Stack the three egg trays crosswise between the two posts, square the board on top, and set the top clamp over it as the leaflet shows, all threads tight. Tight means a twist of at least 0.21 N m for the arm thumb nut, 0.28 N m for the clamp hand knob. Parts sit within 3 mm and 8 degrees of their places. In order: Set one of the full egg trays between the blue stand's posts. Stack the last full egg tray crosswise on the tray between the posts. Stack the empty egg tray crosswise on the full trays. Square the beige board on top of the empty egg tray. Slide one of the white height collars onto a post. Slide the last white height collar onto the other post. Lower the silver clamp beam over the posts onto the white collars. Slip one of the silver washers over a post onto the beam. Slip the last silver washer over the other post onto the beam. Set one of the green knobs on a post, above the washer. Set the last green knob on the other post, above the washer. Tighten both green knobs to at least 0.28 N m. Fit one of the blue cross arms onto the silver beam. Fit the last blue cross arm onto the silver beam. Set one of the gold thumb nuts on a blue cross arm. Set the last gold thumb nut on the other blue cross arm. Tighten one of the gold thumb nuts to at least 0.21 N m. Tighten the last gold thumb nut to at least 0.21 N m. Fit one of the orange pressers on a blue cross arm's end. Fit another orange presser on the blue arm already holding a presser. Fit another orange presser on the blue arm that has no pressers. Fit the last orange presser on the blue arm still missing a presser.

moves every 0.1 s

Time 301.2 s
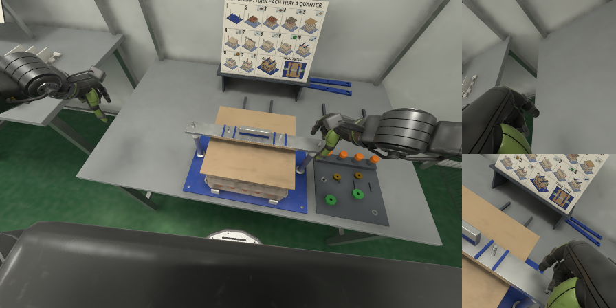C559 R563607323482598500510502599047t515504625i515589626m506543574r490541566l478539559e632541258 L402605356500600500524500403047t515496624i515411625m506456574r490460566l479461560e371547266

hold
hold
Rt500498500i500503500
Rt500493500i500508500
Rt500487499i500513499
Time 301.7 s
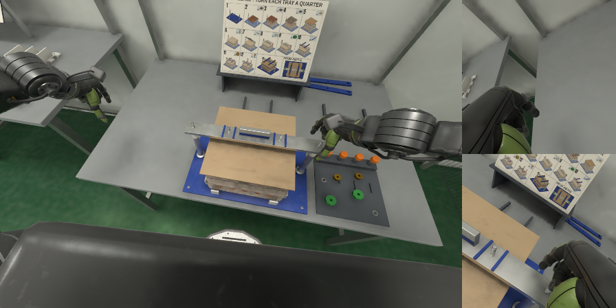C559 R563607323482598500510502599054t515500625i515595626m506543574r490541566l478539559e632541258 L402605356500600500524500403047t515496624i515411625m506456574r490460566l479461560e371547265

Rt500486498i500513498
hold
Rt500495499
hold
hold
R500496499t500506501i500497501
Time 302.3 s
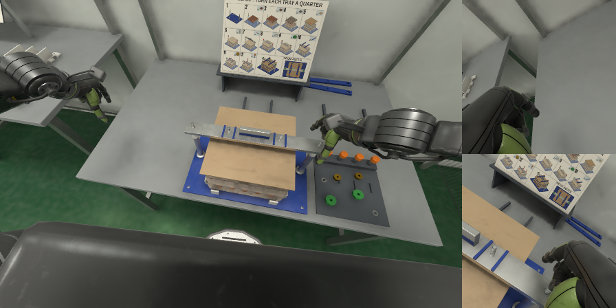C559 R563607323482598500510502599072t515488623i515606624m506543574r490541566l478539559e632541258 L402605356500600500524500403047t515496624i515411625m506456574r490460566l479461560e371547265

R500494499500503500500t500516501i500489502
R501496498500518500500t500517498
R500498498500535500500t500514494i500486497
R499499498501543500500t501512486i500489492
R499499499501544500500t501510485i500488485e472494550
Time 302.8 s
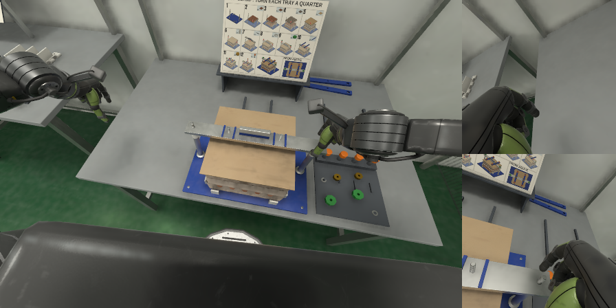C559 R563606323484598509558502582038t516512615i515585620m506543574r490541566l478539559e627540269 L402605356500600500524500403047t515496624i515411625m506456574r490460566l479461560e371547265

R499499499500544500500t501511488i501489485
R499499498500544500500t501512494i501490490
R499499498500544500500t501508498i502490496e464493540
R499499498499544500500i501494499e460479535
R500499498499544499500t500500501i501495500e461470528
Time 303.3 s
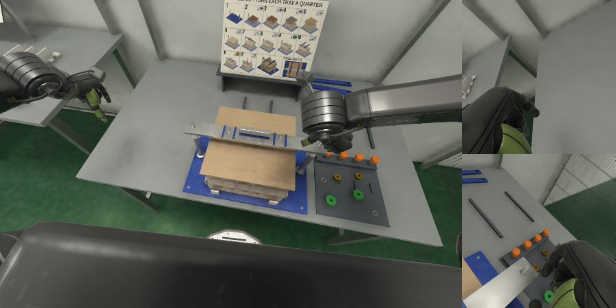C559 R563606323495598517599503513018t517524606i517571608m506543574r490541566l478539559e610535291 L402605356500600500524500403047t515496624i515411625m506456574r490460566l479461560e371547265

R500499499500545499500t500499500e466474521
R500499499500544500500i500498500
R500499499500544500500t500500499i500498499
R500499499499543501500t500506499i501493498m500500498r500500498l501500499
R500500500500543501500t500502500i500498500m499500500r499500500l501500500
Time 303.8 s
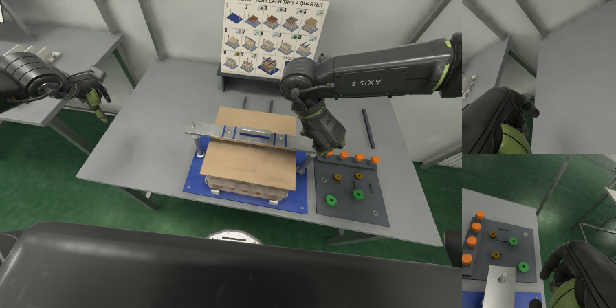C559 R563606323509599514577502436013t517526606i518565606m506543573r490541565l479539559e598532299 L403605356500600500524500403047t515496624i515411625m506456574r490460566l479461560e371547265

R500500500500543500500t500506499i500495499m500500498r500500498l500500498
R500499499500543500500t500499500i499504501m500500501r500500501l500500501
R500499499500543500500t500499501
R502500499500541501500m500500502
R507504497500529501500
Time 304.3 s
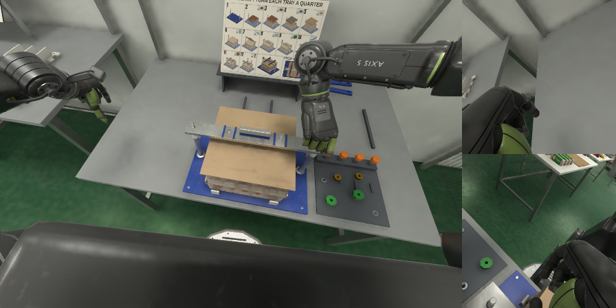C559 R564606323517599503508501400015t517526607i517568607m506543574r490540566l479539560e600537299 L402605355500600500524500403047t515496624i515411625m506456574r490460566l479461560e371547264

R515510494501518501500t500499500
R525518489502517501500
R534525484502523502500
R542531480502529503500
R548535478503533503500
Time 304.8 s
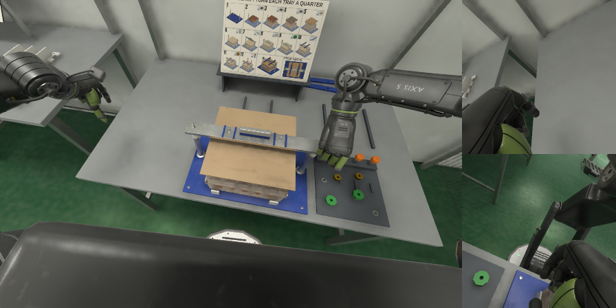C559 R580619315514599499465504406015t517525606i517568607m506543574r490540566l479539560e615544287 L402605355500600500524500403047t515496624i515411625m506456574r490460566l479461560e371547264

R550537477503534503500
R551538477503535503500
R550537477503535503500e525512454
R549537477503535503500
R548537477503534503500
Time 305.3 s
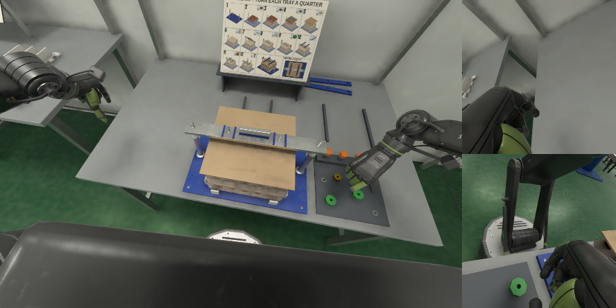C559 R607640303507600497414504449015t517525606i517568607m506543574r490540566l479539560e631552261 L402605356500600500524500403047t515496624i515411625m506456574r490460566l479461560e371547265

R548537477503534503500
R549537477503534503500
R548537478503534503500
R543534480503531503500
R536529483502526502500
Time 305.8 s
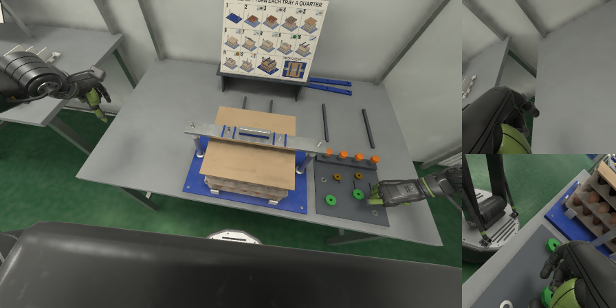C559 R632660291500600499400500508016t517525606i517568607m506543574r490540566l479539560e634559248 L402605356500600500524500403047t515496624i515411625m506456574r490460566l479461560e371547265

R521523490502515501500
R508518495501506500500
R500510499
L499499499
hold
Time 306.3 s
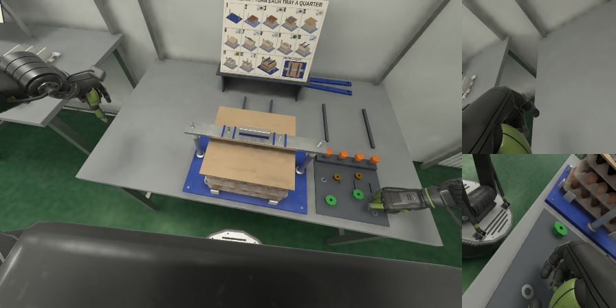C559 R636667290499600500402500517016t517525606i517568607m506543574r490540566l479539560e633564249 L402605356500600500524500403047t515496624i515411625m506456574r490460566l479461560e371547265

hold
hold
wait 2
R499498499
hold
R499499499500501500500
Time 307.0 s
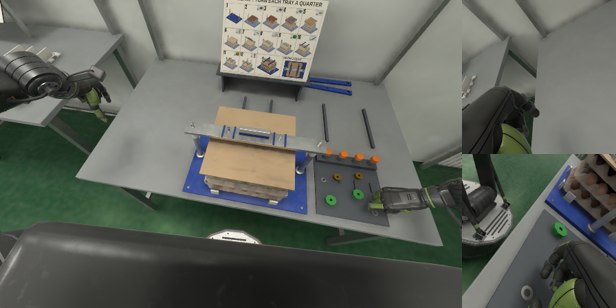C559 R635667290500600500402500517016t517525606i517568607m506543574r490540566l479539560e633564249 L402605356500600500524500403047t515496624i515411625m506456574r490460566l479461560e371547265

hold
hold
R500504499501500500500
R501509498
R500511498501501500500
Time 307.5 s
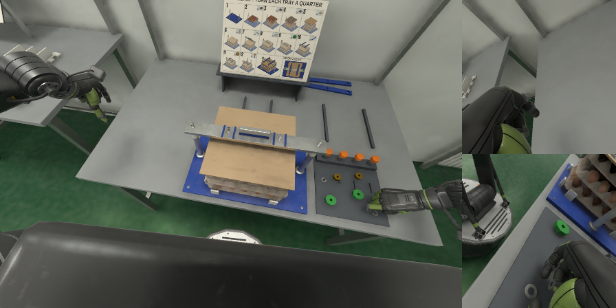C559 R636669289499600500402499518016t517525606i517568607m506543574r490540566l479539560e632565250 L402605356500600500524500403047t515496624i515411625m506456574r490460566l479461560e371547265

R499511499
R500510499
R500508500
R499504499
Ri500500501
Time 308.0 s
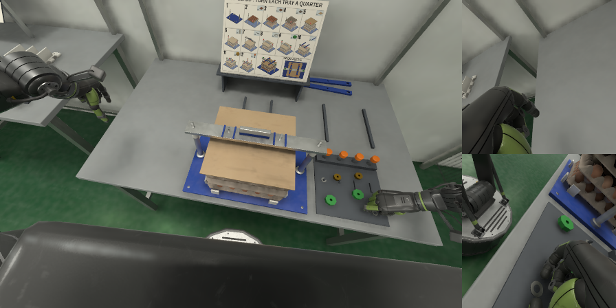C559 R636673290500600501402500519015t517526606i517568607m506543574r490540566l479539560e632569252 L402605356500600500524500403047t515496624i515411625m506456574r490460566l479461560e371547265

hold
hold
R500502499499499500500t500504501i500496501
R500501499
hold
R500501499t500503501i500496501
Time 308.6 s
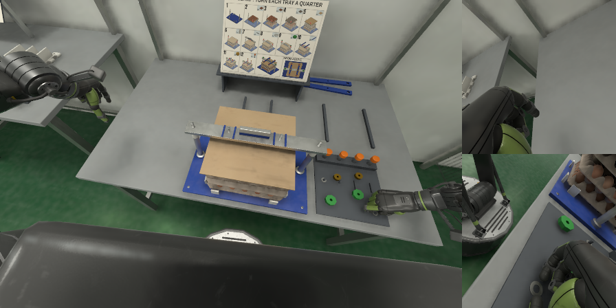C559 R636673290500600500402500519010t517529606i518564607m506543574r490540566l479539560e631569252 L402605356500600500524500403047t515496624i515411625m506456574r490460566l479461560e371547265

R500500499i500496501
Rt500498500i500496500
Rt500496500i501495500
Ri501495500
hold
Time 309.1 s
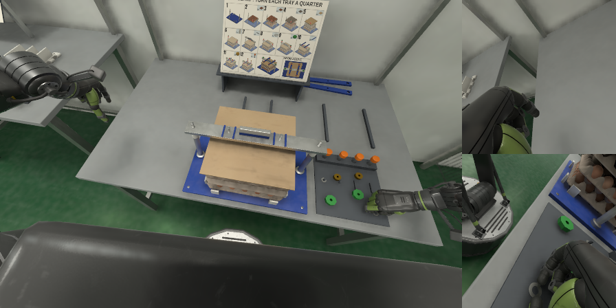C559 R636673290499600500402499519008t517527606i519557607m506543574r490540566l479539560e631569252 L402605356500600500524500403047t515496624i515411625m506456574r490460566l479461560e371547265

Ri500496500
Ri500496500
Rt500501500i500499500
R501500499t500504499i500498499m500500498r500500499l500500498
R501497499t501506498i501497498m500500497r500500497
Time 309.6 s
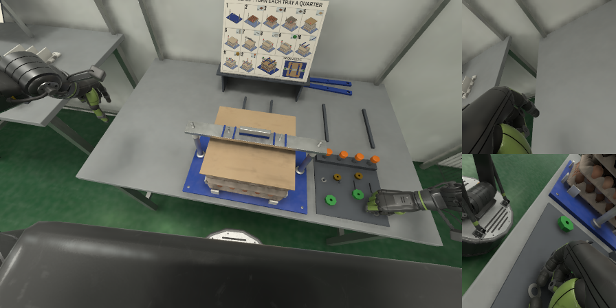C559 R636672290500600500402500518008t517527607i518557608m506543573r490540565l479539559e631569252 L402605356500600500524500403047t515496624i515411625m506456574r490460566l479461560e371547265

R500493499m500500497l501500497
R500489499i501494497m500500497r500500497
R500484498t499501498i501495497m500500497r500500497l501501498
R500475499i501494497m500500497l500500498e506481490
R500465499t498500499i501495497m500500497r500501497l500500498
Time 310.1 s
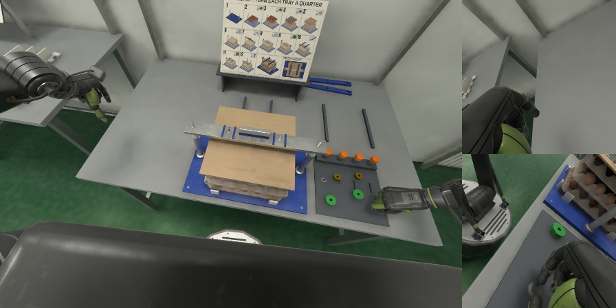C559 R636664290500600500402500519007t518529606i519558609m506543569r490540561l479540555e633563248 L402605356500600500524500403047t515496624i515411625m506456574r490460566l479461560e371547265

R500451499l500500498
R500440499500499500500r500501499l500501499
R495435501
R487437504499500500500
R473445510t500503499i501495498
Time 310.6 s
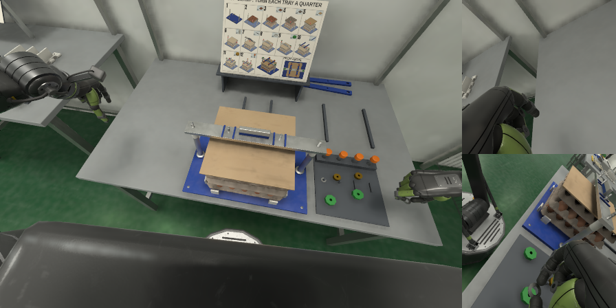C559 R631632291500600500402500518007t517528607i518557608m506543567r490541559l479541554e636551230 L402605356500600500524500403047t515496624i515411625m506456574r490460566l479461560e371547265

R459454516i501494497m500501499r499501499l500500499
R448466520500500500500m500501498
R442476522500500500500r500501498l500500498
R439484522t499502498i501495497r500500499l500500499
R439488523t499501498l501500500
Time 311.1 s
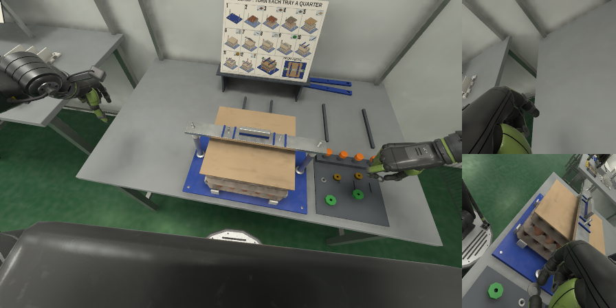C559 R602618303500600500402500518007t518529607i518558608m506544565r490542558l478541552e636550230 L402605356500600500524500403047t515496624i515411625m506456574r490460566l479461560e371547265

R438490523t499502498m500500501r500500501
R439490523t499501498e498498538
R438490523t499502498r500500501l500500501e495496543 Le500498500
R439490523t499503498i501494497e492497547
R439490522m500500499r500500499l500500499e487498550
